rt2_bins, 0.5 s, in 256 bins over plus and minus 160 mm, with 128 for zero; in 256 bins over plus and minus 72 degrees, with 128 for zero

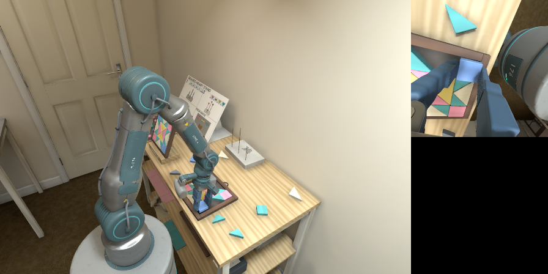R 319 -86 44, -18 7 -98, -91 37 19, 42. Base. Camera -205 -511 840, 68 49 -55, 58 -82 -1

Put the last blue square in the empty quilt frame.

0 129 130 119 129 128 128 150 128 128 128
